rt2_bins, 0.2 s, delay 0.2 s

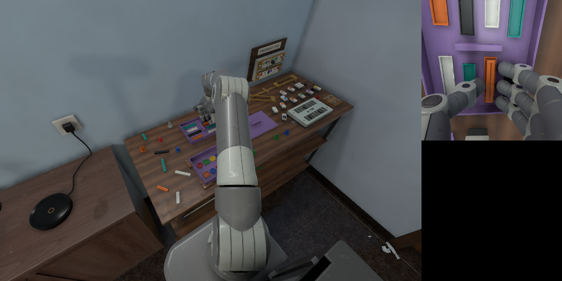R 717 -344 40, 9 -1 -100, 99 -7 9, 17, tips 0 -22 175, 30 18 178, 0 18 178, -30 18 179. Base. Camera 4 114 843, 54 -36 -76, -55 -83 0

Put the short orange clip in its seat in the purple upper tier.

0 128 128 132 128 128 128 227 128 128 128 128 128 128 128 128 128 128 128 128 128 128 128
